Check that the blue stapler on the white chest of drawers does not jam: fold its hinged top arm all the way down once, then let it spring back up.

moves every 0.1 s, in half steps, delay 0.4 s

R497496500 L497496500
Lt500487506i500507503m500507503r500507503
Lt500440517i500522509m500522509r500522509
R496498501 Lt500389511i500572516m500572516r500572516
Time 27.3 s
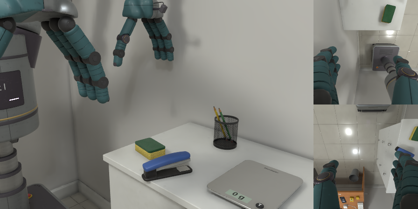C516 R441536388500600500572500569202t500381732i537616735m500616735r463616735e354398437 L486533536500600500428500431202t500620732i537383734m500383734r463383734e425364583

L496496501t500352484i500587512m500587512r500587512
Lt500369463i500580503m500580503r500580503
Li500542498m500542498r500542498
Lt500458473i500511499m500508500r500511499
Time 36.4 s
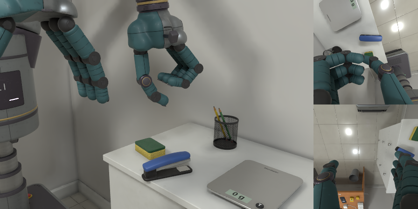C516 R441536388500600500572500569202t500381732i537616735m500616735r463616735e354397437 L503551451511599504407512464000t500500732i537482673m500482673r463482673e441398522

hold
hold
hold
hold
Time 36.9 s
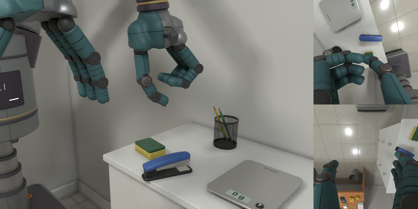C516 R441536388500600500572500569202t500381732i537616735m500616735r463616735e354397437 L503551451511599504407512464000t500500732i537482673m500482673r463482673e441398522

done
